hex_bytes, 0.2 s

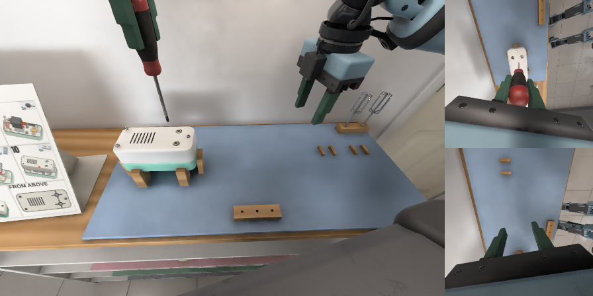R 185 218 307, 0 100 0, 26 -1 -97, 52. L -113 74 285, -1 100 0, -31 -1 -95, 31. Base. Head -15 48. Camera 427, 0 74 67, 100 0 0

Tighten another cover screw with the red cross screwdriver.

8008008008008008008737668517CE8157FC334D68800800800800800
